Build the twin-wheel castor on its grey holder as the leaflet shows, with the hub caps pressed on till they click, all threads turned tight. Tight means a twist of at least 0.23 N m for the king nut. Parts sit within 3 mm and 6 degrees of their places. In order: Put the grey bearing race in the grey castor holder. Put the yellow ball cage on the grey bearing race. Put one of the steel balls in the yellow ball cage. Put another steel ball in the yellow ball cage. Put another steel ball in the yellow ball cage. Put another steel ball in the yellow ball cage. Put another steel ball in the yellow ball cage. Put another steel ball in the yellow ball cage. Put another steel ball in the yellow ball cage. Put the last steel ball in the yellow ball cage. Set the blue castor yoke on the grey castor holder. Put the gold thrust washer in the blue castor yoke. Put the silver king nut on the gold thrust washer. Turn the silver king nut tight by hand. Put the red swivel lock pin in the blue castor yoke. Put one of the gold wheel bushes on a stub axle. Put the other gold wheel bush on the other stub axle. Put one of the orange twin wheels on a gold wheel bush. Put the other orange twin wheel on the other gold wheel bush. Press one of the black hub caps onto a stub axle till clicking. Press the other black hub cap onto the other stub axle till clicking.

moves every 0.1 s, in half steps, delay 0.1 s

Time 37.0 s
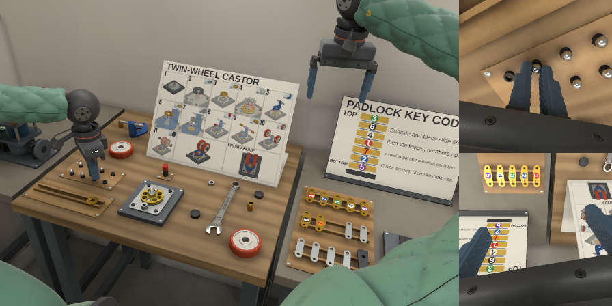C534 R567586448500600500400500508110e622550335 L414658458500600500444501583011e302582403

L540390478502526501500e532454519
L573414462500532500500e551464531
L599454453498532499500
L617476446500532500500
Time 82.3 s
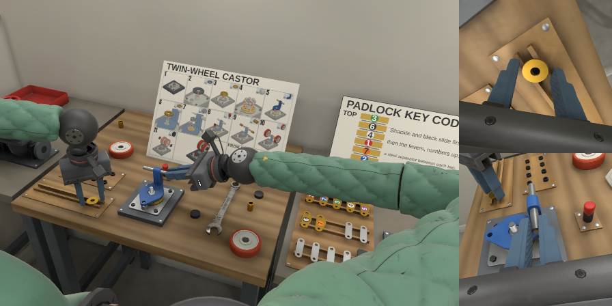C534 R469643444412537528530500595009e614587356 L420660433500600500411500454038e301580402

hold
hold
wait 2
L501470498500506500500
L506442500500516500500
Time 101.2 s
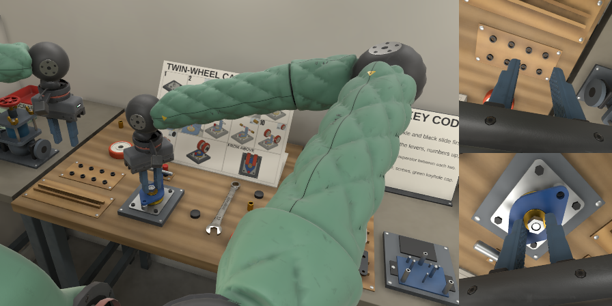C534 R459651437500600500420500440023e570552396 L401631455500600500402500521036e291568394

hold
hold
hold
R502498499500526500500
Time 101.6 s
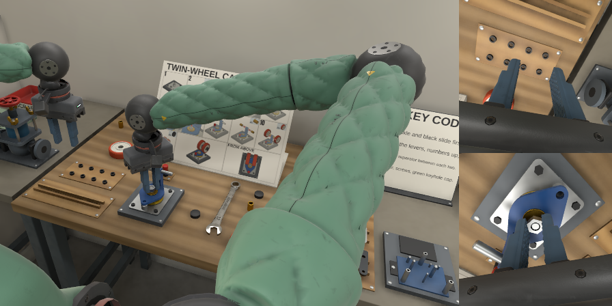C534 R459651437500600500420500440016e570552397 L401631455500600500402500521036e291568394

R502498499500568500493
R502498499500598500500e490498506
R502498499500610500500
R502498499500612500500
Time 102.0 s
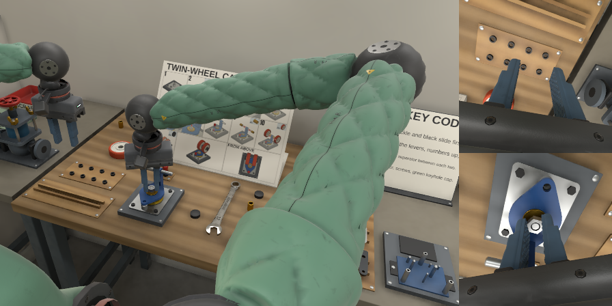C534 R459651437500600500401500486016e570551397 L401631455500600500402500521036e291568394

R502498499500612500500e490500506
R503498497500612500500
R503498497500610500500e490496506
R503498497500610500500
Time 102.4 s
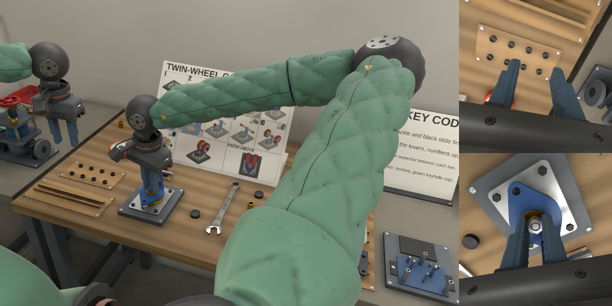C534 R459651437500600500416500555016e569549397 L401631455500600500402500521036e291568394

R503498497500614500500
R503498497500612500500e488496505
R503498497501610498500
R503498497501612498500
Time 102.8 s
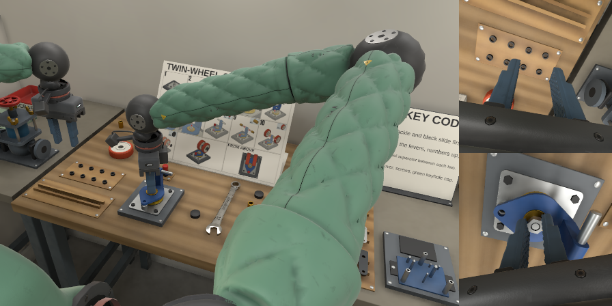C534 R458651437500600500490500600016e568547397 L401631455500600500402500521036e291568394

R503498497500614500500e486494506
R503498497500612500500
R503498497500612500500
R503498497500612500500e486494506
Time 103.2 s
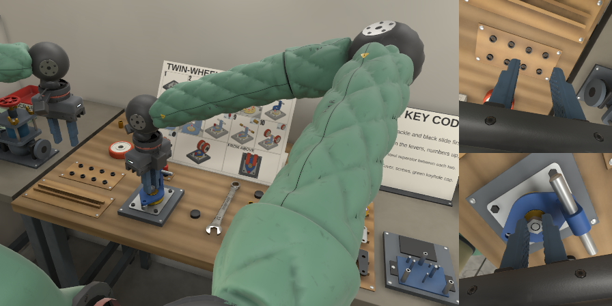C534 R459651437500600500565500576016e567544396 L401631455500600500402500521036e291568394

R503498497501612498500
R503498497501612498500
R503498497500612500500e484492506
R503498497500612500500
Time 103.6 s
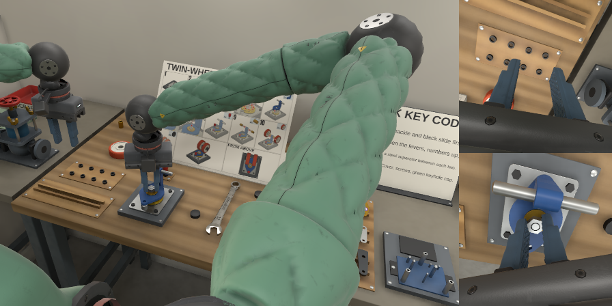C534 R459651437500600500599500515016e565541396 L401631455500600500402500521036e291567394

R503498497500610500500
R503498497500612500500e481490507
R503498497500612500500
R503498497500610500500
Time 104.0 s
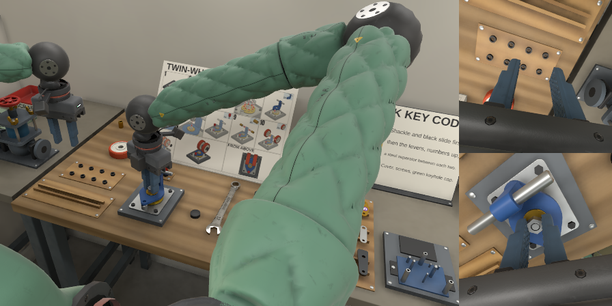C534 R459651437500600500573500432016e563537396 L401631455500600500402500521036e291567394

R503498497500612500500e477488506
R503498497500588500500
R503498497500544500500
hold
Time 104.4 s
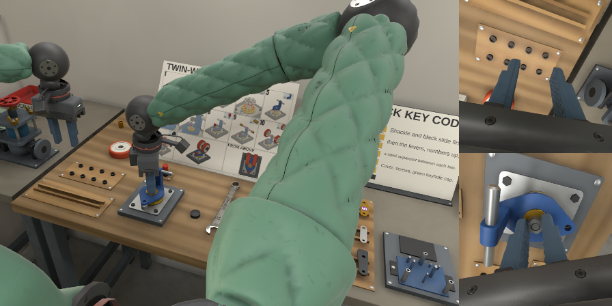C534 R459651437500600500513500401016e560532396 L401631455500600500402500521036e291568394

hold
R503498497500500500510
R503498497500500500507
hold
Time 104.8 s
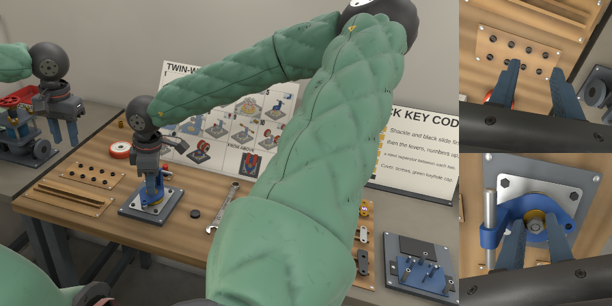C534 R459652437500600500511500401026e560532396 L401631455500600500402500521036e291568394

R501496498500498500500
R501496498500492500500
R501498498500454500500
R501498498500414500500
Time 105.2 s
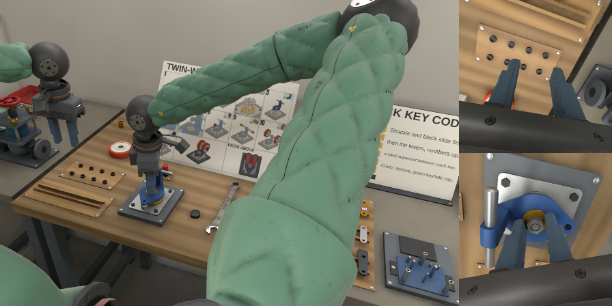C534 R459651437500600500516500401023e560532396 L401631455500600500402500521036e291568394

R502498499500392500500e506532508
R502496499500390500500
R503498497500388500500
R501498496500388500500e506530508
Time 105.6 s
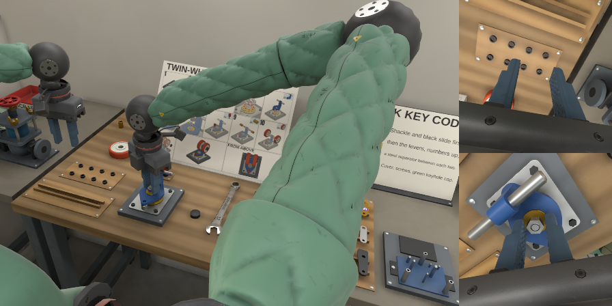C534 R459651437500600500580500439023e563536396 L401631455500600500402500521036e291568394

R501498498500388500500
R501496498500388500500
R501498498500388500500e507528506
R502498499500388500500
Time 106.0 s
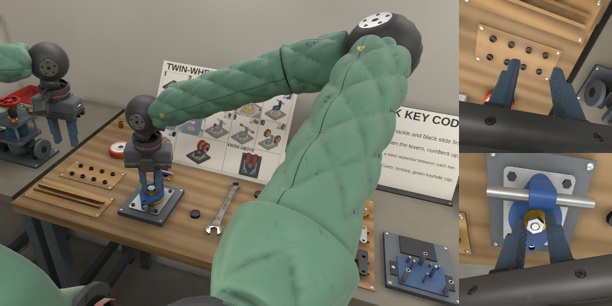C534 R459651437500600500599500516023e565541397 L401631455500600500402500521036e291568394

R503496497500390500500e503522505
R503498497499390502500
R501498498499388502500e500524506
R501498498500390500500
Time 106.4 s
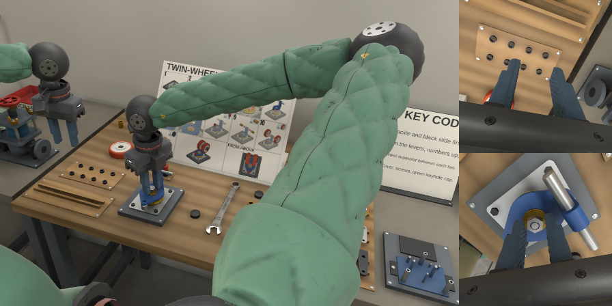C534 R459651437500600500556500583023e567544396 L401631455500600500402500521036e291568394

R501496498502390501500
R501498496500388500500e503522505
R503498497500390500500
R502498499500388500500e498518506
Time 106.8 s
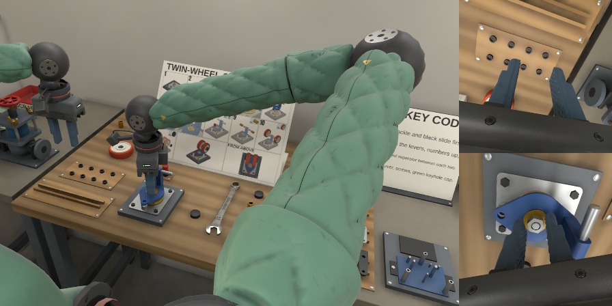C534 R459651437500600500480500598023e568547397 L401631455500600500402500521036e291568394

R502498499500390500500
R501496498500390500500
R501496498500388500500e498520506
R502496499500388500500
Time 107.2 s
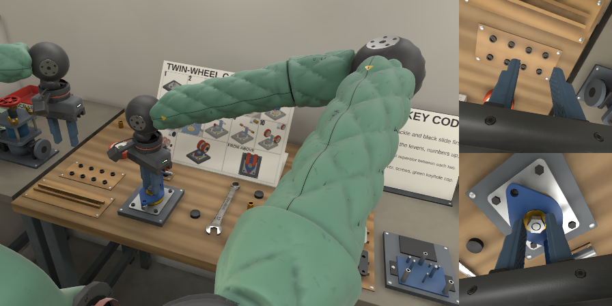C534 R459651437500600500415500553023e569549397 L401631455500600500402500521036e291568394

R502498499500390500500e496516505
R501500496500390500500
R501498496500388500500e494518507
R501496496500396500500
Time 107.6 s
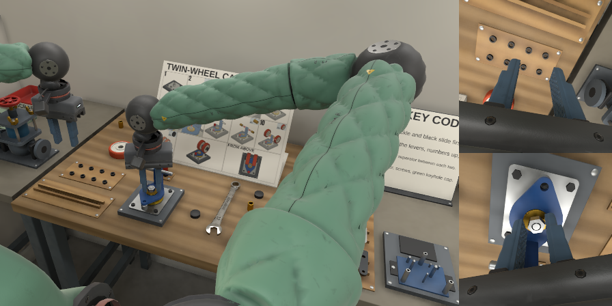C534 R459652437500600500403500476023e570551396 L401631455500600500402500521036e291568394

R501496498500432500500
R501498498500476500500
R502498499500496500500
R502498499500500500486
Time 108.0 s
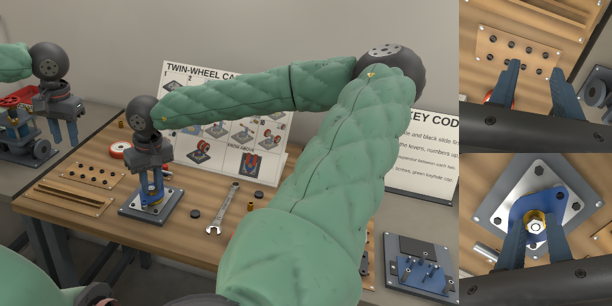C534 R459651437500600500420500440023e570553397 L401631455500600500402500521036e291568394

hold
hold
hold
R502496499500508500500
R502496499500544500493e490498506
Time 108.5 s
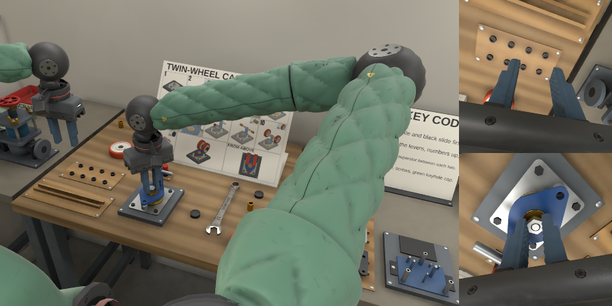C534 R459651437500600500420500440016e571553397 L401631455500600500402500521036e291568394

R502496499500586500500
R502496499500608500500
R502496499500612500500e488500507
R502496499500610500500
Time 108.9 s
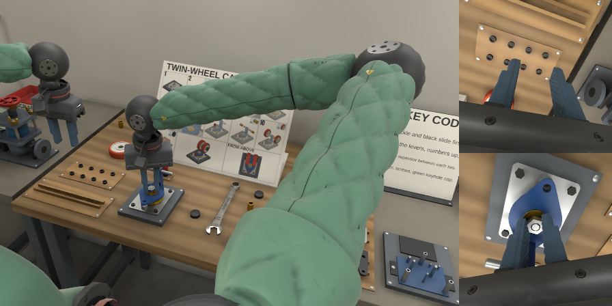C534 R459651437500600500403500477016e570551397 L401631455500600500402500521036e291568394

R502496499500614500500
R502496499500614500500e490498506
R502496499500614500500
R503496497502612499500e486494506
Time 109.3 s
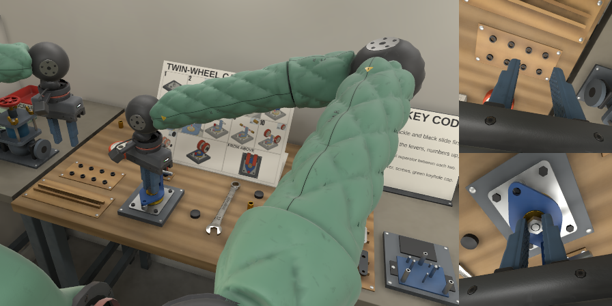C534 R458652437500600500422500562016e569549397 L401631455500600500402500521036e291568394

R505496497502612499500
R503496497500610500500e488494505
R505496497500612500500
R503496497500612500500
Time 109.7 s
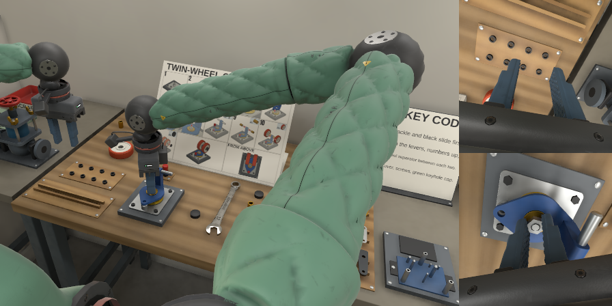C534 R458652437500600500490500599016e568547397 L401631455500600500402500521036e291568394

R503496497500614500500e486494506
R503496497500612500500
R503496497500614500500
R503496497500612500500e486494506
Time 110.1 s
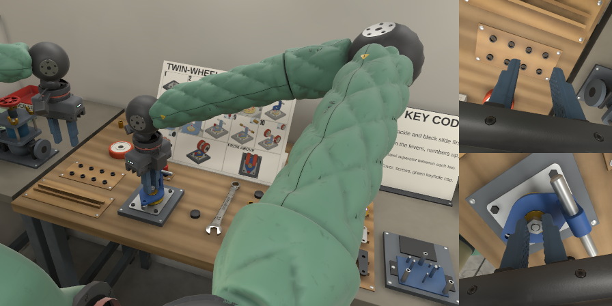C534 R458652437500600500565500576016e567544397 L401631455500600500402500521036e291567394

R503496497501612498500
R503496497501612498500e481490507
R503496497500610500500
R503498497500612500500e484490506
